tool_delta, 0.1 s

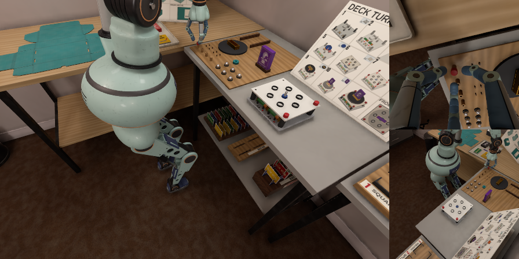R 25 423 934, 0 100 0, 96 0 -29, 35, tips 0 -25 146, 22 13 147, -22 13 146. Base. Camera 1278, 1 77 64, 100 -2 0

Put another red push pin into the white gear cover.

R500500511500500500492t500505500i496498500m504498500 B500500500
